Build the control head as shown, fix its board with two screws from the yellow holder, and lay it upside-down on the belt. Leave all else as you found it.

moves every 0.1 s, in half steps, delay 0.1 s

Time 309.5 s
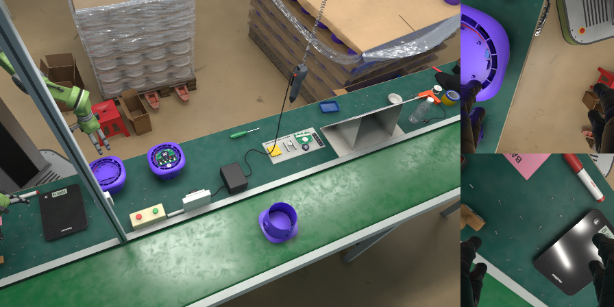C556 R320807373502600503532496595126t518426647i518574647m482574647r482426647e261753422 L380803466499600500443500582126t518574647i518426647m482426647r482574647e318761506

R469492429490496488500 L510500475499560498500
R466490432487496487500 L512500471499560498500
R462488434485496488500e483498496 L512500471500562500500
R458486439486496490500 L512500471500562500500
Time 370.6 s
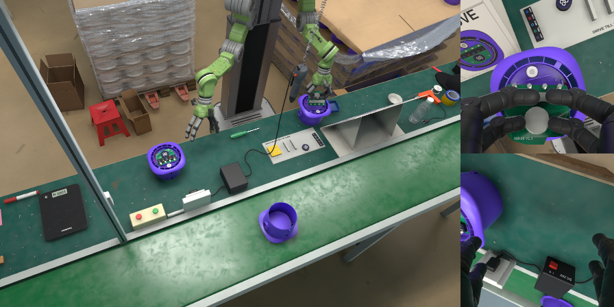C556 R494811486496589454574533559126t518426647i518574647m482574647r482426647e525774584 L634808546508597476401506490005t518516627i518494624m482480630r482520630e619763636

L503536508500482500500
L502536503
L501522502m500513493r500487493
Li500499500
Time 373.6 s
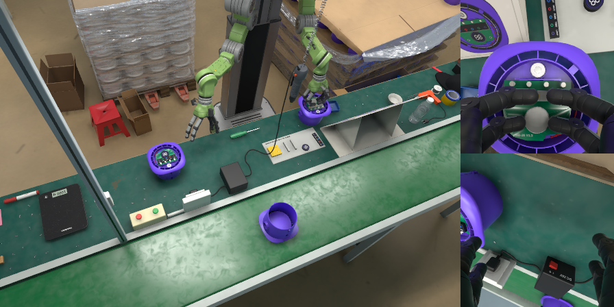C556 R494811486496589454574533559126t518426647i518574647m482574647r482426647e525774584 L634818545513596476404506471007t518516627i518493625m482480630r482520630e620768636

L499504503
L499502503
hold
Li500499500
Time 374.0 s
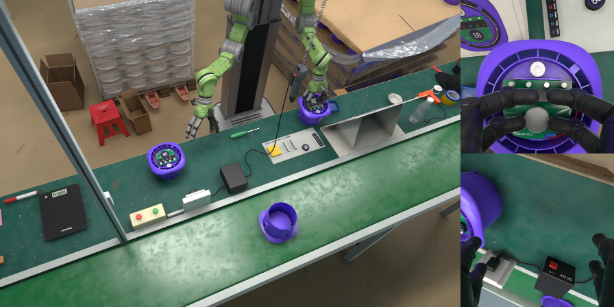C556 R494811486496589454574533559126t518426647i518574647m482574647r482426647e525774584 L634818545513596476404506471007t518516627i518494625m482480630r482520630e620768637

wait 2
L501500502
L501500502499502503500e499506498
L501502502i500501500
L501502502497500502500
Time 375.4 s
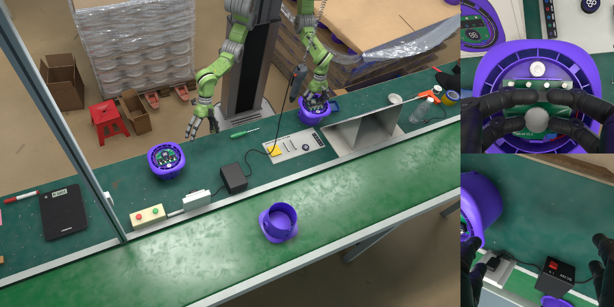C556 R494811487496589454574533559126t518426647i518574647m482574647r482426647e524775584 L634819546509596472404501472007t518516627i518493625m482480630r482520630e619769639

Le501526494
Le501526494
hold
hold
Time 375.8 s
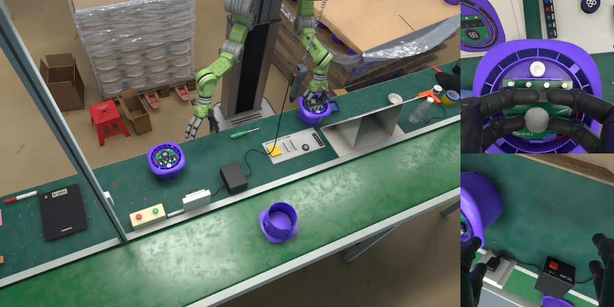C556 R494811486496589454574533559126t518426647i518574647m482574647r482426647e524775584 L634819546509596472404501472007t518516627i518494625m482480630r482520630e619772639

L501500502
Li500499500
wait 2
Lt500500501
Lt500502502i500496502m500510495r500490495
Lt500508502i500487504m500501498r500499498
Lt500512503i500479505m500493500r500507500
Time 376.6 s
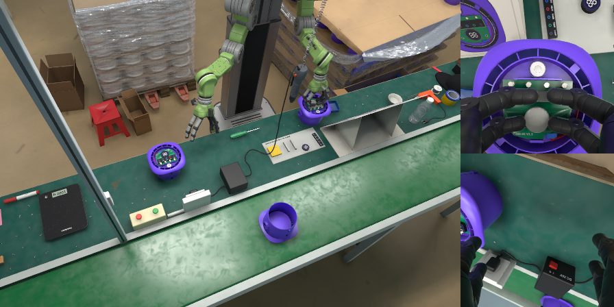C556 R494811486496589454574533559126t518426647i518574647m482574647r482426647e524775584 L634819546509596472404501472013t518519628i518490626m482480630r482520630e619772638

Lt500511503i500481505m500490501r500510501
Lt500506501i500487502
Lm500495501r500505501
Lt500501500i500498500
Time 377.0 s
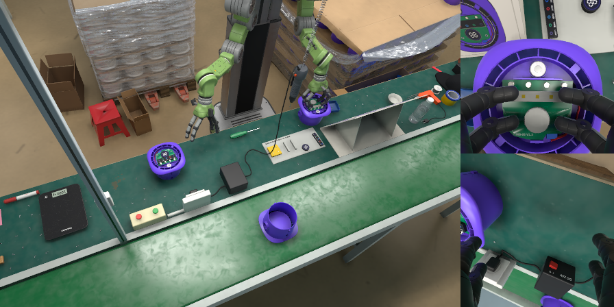C556 R494811486496589454574533559126t518426647i518574647m482574647r482426647e524775584 L634819546509596472404501472042t518529631i518472631m482471631r482529631e619772638

hold
hold
hold
Re501488502 L499474503
Re501486502 L499450503e500490493
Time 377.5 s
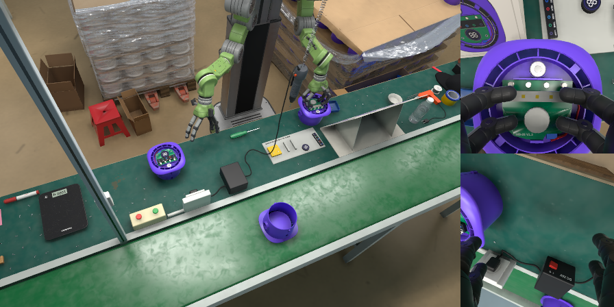C556 R494811486496589455574533559126t518426647i518574647m482574647r482426647e525774584 L634817546509596472404501472044t518530631i518470631m482471631r482530631e619770639

L499442503e501498487
L501450502e502502485
L501466502e501498487
L501488502
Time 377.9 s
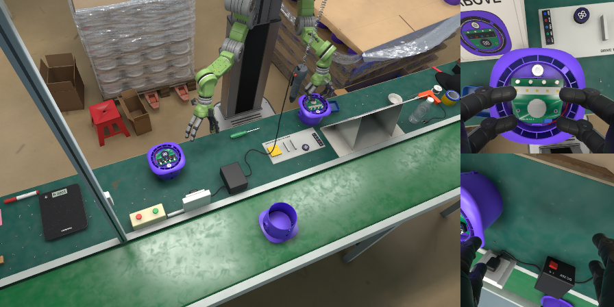C556 R494811486496589454574533559126t518426647i518574647m482574647r482426647e525773584 L634807546509596472404501472044t518530631i518470631m482470631r482530631e619770636

hold
hold
Lt500512509i500508504m500508504r500492504
Lt500514509i500500504m500501504r500498504
Lt500512508i500498504m500500504r500500504
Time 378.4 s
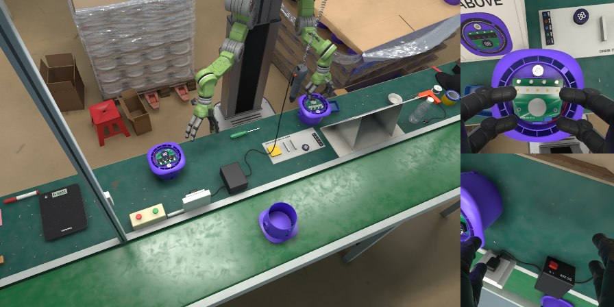C556 R494811486496589454574533559126t518426647i518574647m482574647r482426647e525773584 L634807546509596472404501472045t518532633i518471631m482471632r482529632e619770636

Lt500507504i500492504m500494504r500506504
Li500493504m500494504r500506504
Li500494504m500495504r500505504
Lt500501501i500494504m500495504r500505504
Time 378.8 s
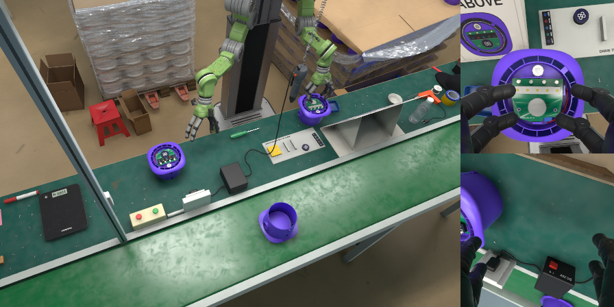C556 R494811486496589454574533559126t518426647i518574647m482574647r482426647e525773584 L634807546509596472404501472064t518546642i518466638m482468638r482532638e619770636

Lt500502501i500494503m500495503r500506503
Lt500505503i500494503m500494503r500506503
Lt500508503i500494503m500494503r500506503
Lt500509503i500494503m500494503r500506503
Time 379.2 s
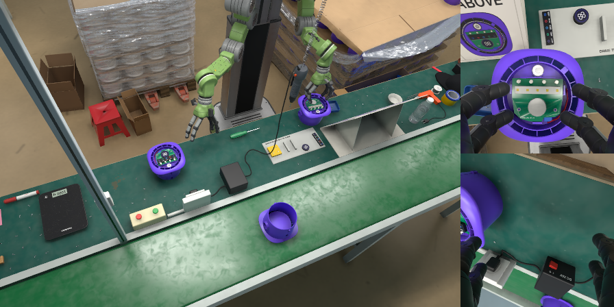C556 R494811486496589454574533559126t518426647i518574647m482574647r482426647e525773584 L634807546509596472404501472074t518550644i518459642m482462642r482538642e619770636

Li500494503m500494503r500506503
L500500500500502500500i500494502m500494502r500506502
L500498486503516501500i500493502m500493502r500506502
L502496470503532501500i500493501m500494501r500506501
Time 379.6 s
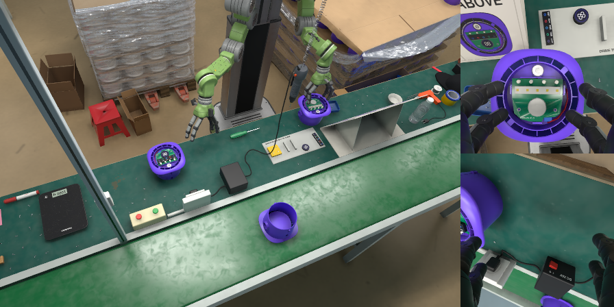C556 R494811487496589454574533559126t518426647i518574647m482574647r482426647e525773584 L634807545508596472403501474090t518557646i518451645m482454645r482546645e620770634

L505496456503544498500i500493501m500496501r500504501
L505496449503552498500i500494500
L504496447504556500500i500496500
L504496447506556498500i500498500
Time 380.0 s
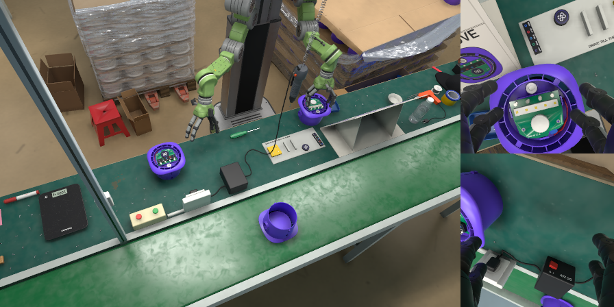C556 R494811486496589454574533559126t518426647i518574647m482574647r482426647e525773584 L635807535500597474400502509098t518557647i518444646m482449647r482551646e622770621

L503494446505556497500
L503496446503556498500
L504498447503554498500
L504500447503554498500
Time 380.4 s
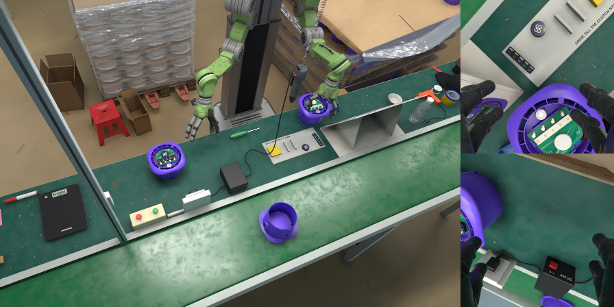C556 R494811486496589454574533559126t518426647i518574647m482574647r482426647e525773584 L635806523492598481413502549099t518557647i518442646m482449647r482551646e626767605

L504502447503556498500
L502506447504556500500
L503524448503552498500
L503546456502546499500
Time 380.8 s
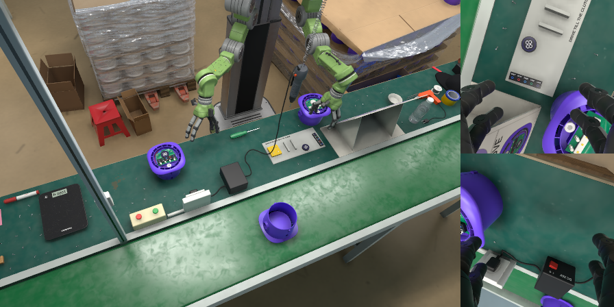C556 R494811486496589454574533559126t518426647i518574647m482574647r482426647e525773584 L636808511486599490441500581099t518557647i518442646m482449647r482551646e629763589

L502568473502530499500
L502578492499512498500
L501574502
L500564504
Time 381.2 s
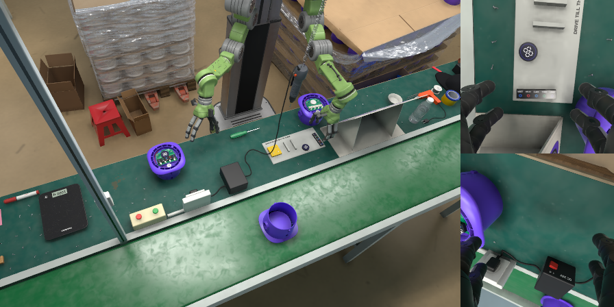C556 R494811486496589455574533559126t518426647i518574647m482574647r482426647e525773584 L636823506485599495458498591099t518557647i518442646m482449647r482551646e630767585

L500550504
L499538503
L499522503
hold
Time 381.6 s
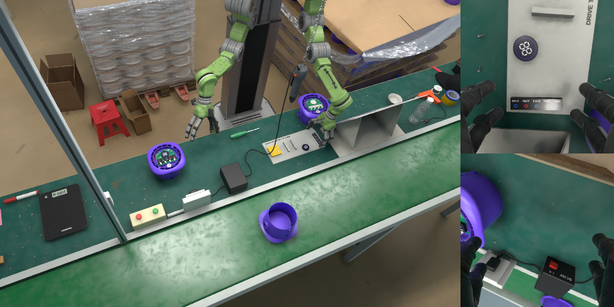C556 R494811486496589454574533559126t518426647i518574647m482574647r482426647e525773584 L636832506485599494457499590099t518557647i518442646m482449647r482551646e629770585

hold
hold
Re501488502 L501510502e502490499
L502520503e502492499
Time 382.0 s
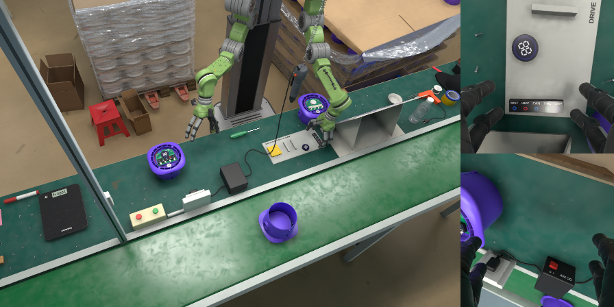C556 R494811486496589454574533559126t518426647i518574647m482574647r482426647e525772584 L636834506486599493457500590099t518557647i518442646m482449647r482551646e629770586

L504520502e500500500
Re499502498 L502516503e500510500
L501506502
hold
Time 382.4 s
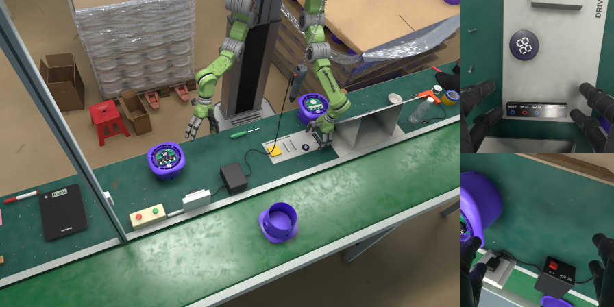C556 R494811486496589455574533559126t518426647i518574647m482574647r482426647e525772585 L636838506486599494457500590099t518557647i518442646m482449647r482551646e630770586

hold
hold
Lm500510500r500490500
Lm500519500r500481500
Lm500518500r500482500
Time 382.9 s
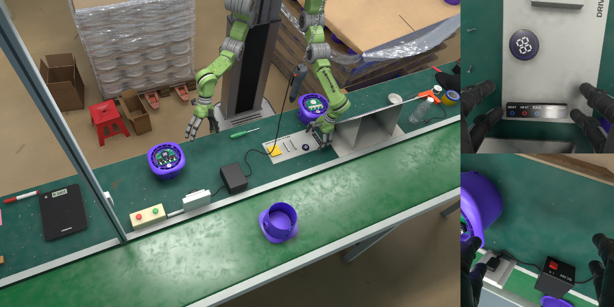C556 R494811486496589454574533559126t518426647i518574647m482574647r482426647e525772585 L636838506486599493457500590099t518557647i518442646m482453647r482547647e630770586

Lm500518499r500483499
L500502504m500518498r500482498
Lm500520497r500480497
hold
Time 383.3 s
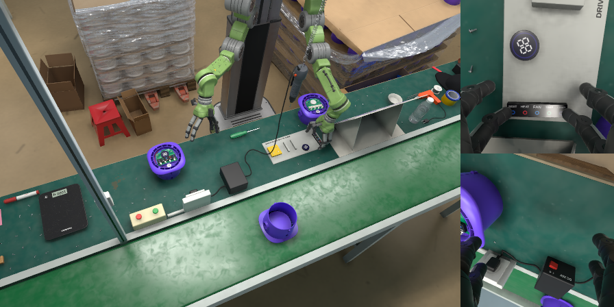C556 R494811486496589454574533559126t518426647i518574647m482574647r482426647e525772585 L636837506486599493457500590099t518557646i518442646m482460647r482540647e629770586

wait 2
L500472504
L500438504
L500410500
L499398503500498500500
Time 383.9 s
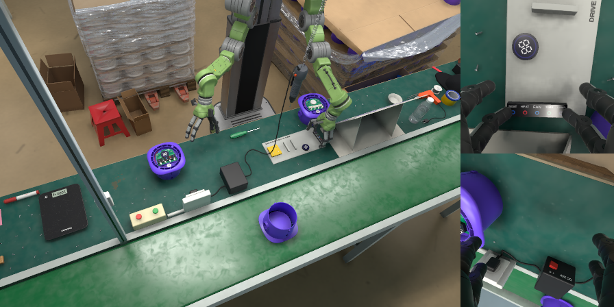C556 R494811486496589455574533559126t518426647i518574647m482574647r482426647e525772585 L636829506486599493457500590099t518557646i518442646m482460647r482540647e629767586

L500396514500486500500
L500408526501472502500
L501440539503456501500
L501470549503444501500
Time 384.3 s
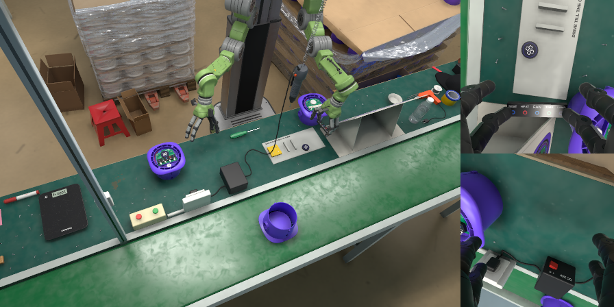C556 R494811486496589455574533559126t518426647i518574647m482574647r482426647e525772585 L636808509487599490444501583099t518557646i518442646m482460647r482540647e628761591

Re499498498 L498488553501440502500e487510554
L500494552501440502500e487510554
L500498552503440501500e487508554
Re499504498 L499500550502440499500
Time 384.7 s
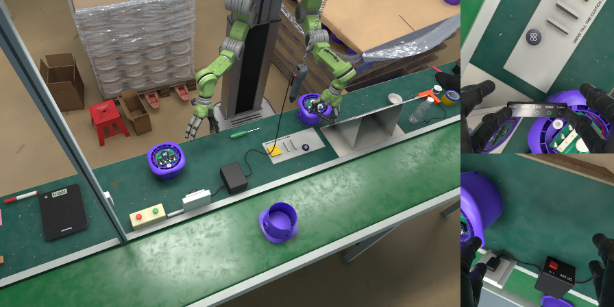C556 R494811486496589454574533559126t518426647i518574647m482574647r482426647e525771585 L636806520492599486413500550099t518557646i518442646m482460647r482540647e626763604

L499502550502440499500
Re499502498 L499500550503440501500e488510548
Re500496500 L498502549501444502500e489514543
Re500496500 L499504546500446500500e491516539
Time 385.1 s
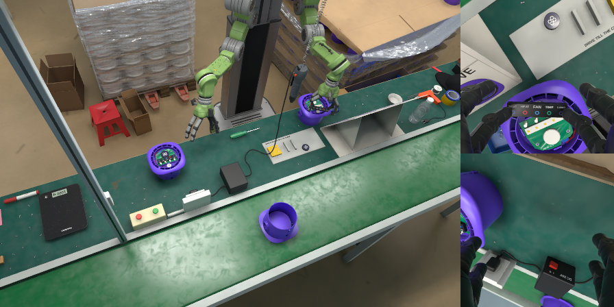C556 R494811486496589455574533559126t518426647i518574647m482574647r482426647e525771585 L636806531499599484400500507099t518557646i518442646m482460647r482540647e623765615

L500508540502452499500e493508533
L500512533503462501500e494506528
L501520523501476502500
L500528512500488500500
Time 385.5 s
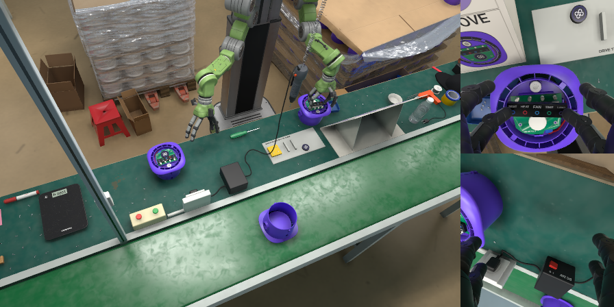C556 R494811486496589454574533559126t518426647i518574647m482574647r482426647e525771585 L636808538503599485403500476099t518557646i518442646m482460647r482540647e622767621

L500520504502494499500
hold
hold
hold
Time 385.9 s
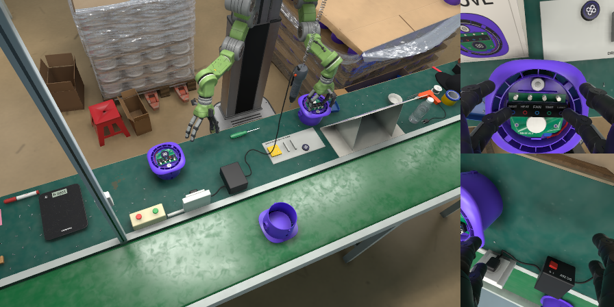C556 R494811486496589454574533559126t518426647i518574647m482574647r482426647e525771585 L636812539504599486404500470099t518557646i518442646m482460647r482540647e622768622

L501502502503502501500
L501506502506502501500
L501508502
L501510502504500502500
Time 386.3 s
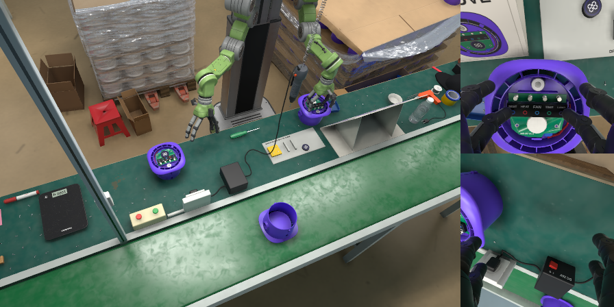C556 R494811486496589454574533559126t518426647i518574647m482574647r482426647e525771585 L636813539504599489404500471099t518557646i518442646m482460647r482540647e622768621

L501508502
L501506502500500500500
L499506503
L499506503
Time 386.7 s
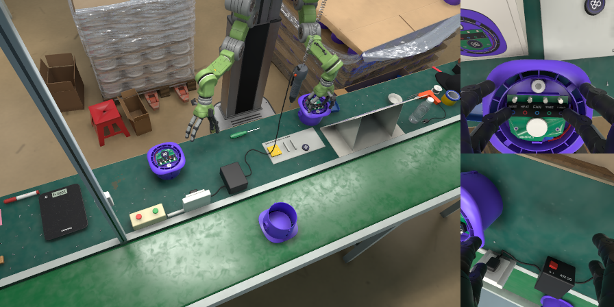C556 R494811486496589454574533559126t518426647i518574647m482574647r482426647e525771585 L637815539503599490404500471099t518557646i518442646m482460647r482540647e622768620

L499508503
L501512502
L501514502
L501516502
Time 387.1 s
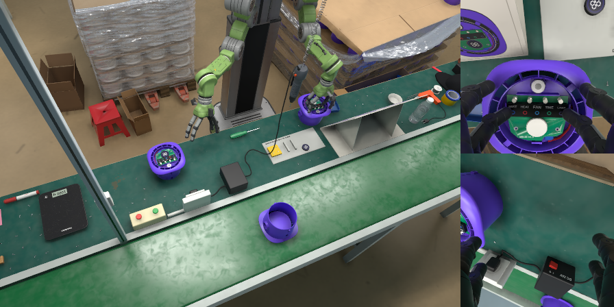C556 R494811487496589454574533559126t518426647i518574647m482574647r482426647e525771585 L637815539503599489404500471099t518557646i518442646m482460647r482540647e622768620

L501520502
L501522502
L501524502
L501526502
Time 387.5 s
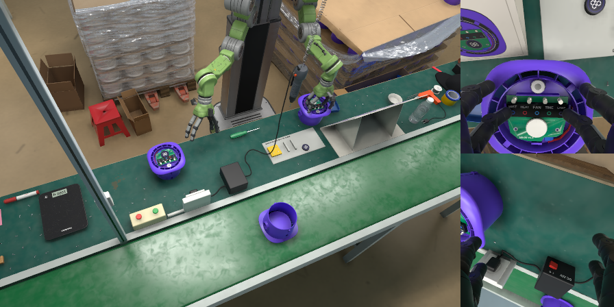C556 R494811487496589454574533559126t518426647i518574647m482574647r482426647e525771585 L636815539503599490404500471099t518557646i518442646m482460647r482540647e622768620

hold
hold
L502518503
L502512503
L500504504
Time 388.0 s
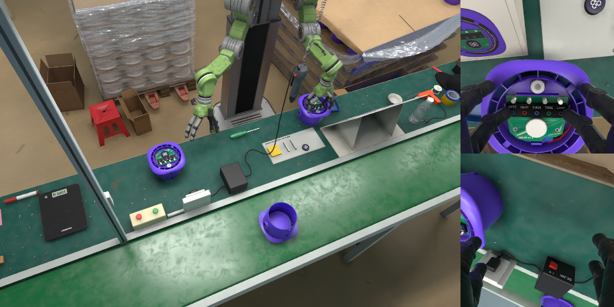C556 R494811487496589454574533559126t518426647i518574647m482574647r482426647e525771585 L636815539503599490404500471099t518557646i518442646m482460647r482540646e622768620

L500498504
hold
L499498503
hold
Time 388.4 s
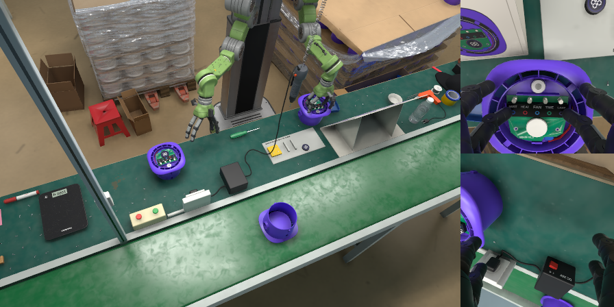C556 R494811486496589455574533559126t518426647i518574647m482574647r482426647e525771585 L637815539503599490404500471099t518557646i518442646m482461647r482541647e622768620

hold
Lm500492500r500508500
Lm500484499r500517499
Lm500479498r500521498
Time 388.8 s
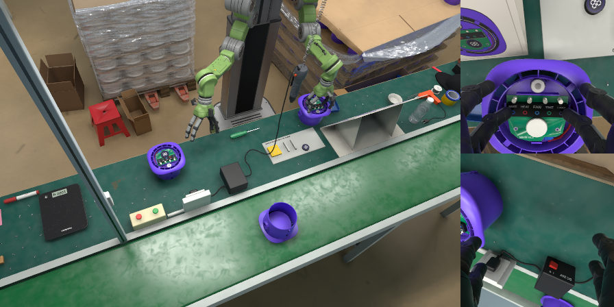C556 R494811486496589454574533559126t518426647i518574647m482574647r482426647e525771585 L636815539503599490404500471099t518557646i518442646m482460647r482541647e622768620

hold
Lm500493499r500506499
Lm500503500r500497500
Lm500508501r500492501
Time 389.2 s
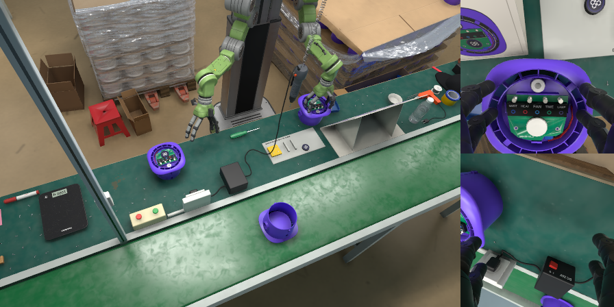C556 R494811486496589454574533559126t518426647i518574647m482574647r482426647e525771585 L636815539503599490404500471099t518557647i518442646m482443646r482558646e622768620

Lm500507501r500493501
hold
Lm500506500r500491500
Lm500509500r500487500
Lm500512500r500483500
Lm500515500r500479500
L502492503m500518500
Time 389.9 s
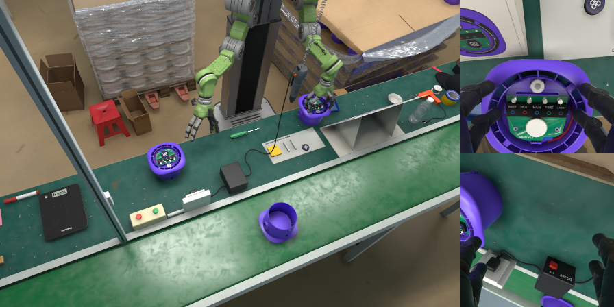C556 R494811486496589454574533559126t518426647i518574647m482574647r482426647e525771585 L636815539503599490404500471099t518557647i518442646m482447646r482553646e622768620

L502484503m500520500
L501476502
L498472501
L498478501
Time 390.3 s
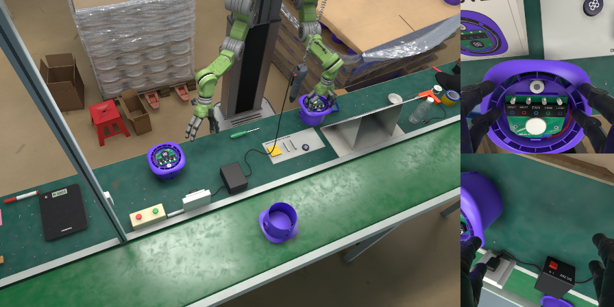C556 R494811486496589454574533559126t518426647i518574647m482574647r482426647e525771585 L637812539503599489404500471099t518557647i518442646m482447647r482553647e622766620

hold
hold
hold
L495488482497496499500t500493500i500507500m500499500r500499500
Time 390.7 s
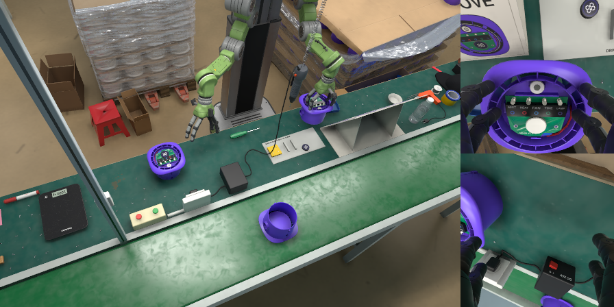C556 R494811486496589454574533559126t518426647i518574647m482574647r482426647e525771585 L636810539503599490404500471099t518557647i518442646m482447647r482553647e622766620

L491476456496490498500t500487500i500512500m500499500r500499500
L485480431493484497500t500487499i500513500m500498500r500503500
L481492415491480496500t500491498i500513495
L480502409490478495500t500495497i500513489
